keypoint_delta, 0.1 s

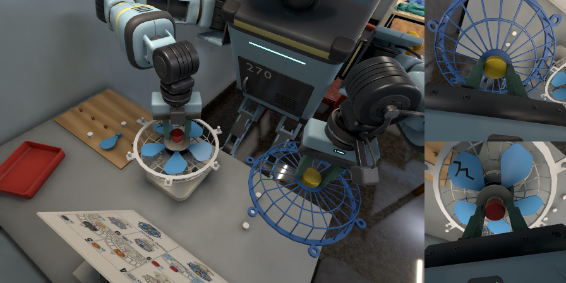R -50 452 417, 0 100 -1, 99 1 14, 41. L 238 372 252, -1 100 1, -94 -1 34, 38. Base. Camera 644, 7 75 66, 100 -10 0

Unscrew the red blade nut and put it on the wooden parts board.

R499500500505501529499499471 L500500500537501488464500513
